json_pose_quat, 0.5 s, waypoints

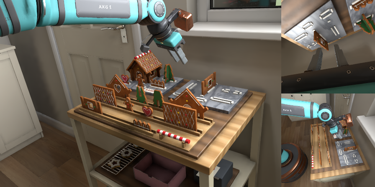R 831 104 179, 50 -2 -87, 4 100 0, 31. Camera 238 -586 482, 46 78 -42, 83 -55 -13
{"arm": {"position": [0.831, 0.104, 0.179], "rotation": [0.260, 0.018, 0.966, -0.006], "gripper": 0.031}}

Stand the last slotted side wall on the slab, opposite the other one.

{"arm": {"position": [0.674, 0.191, 0.178], "rotation": [0.247, 0.301, 0.918, -0.080]}}
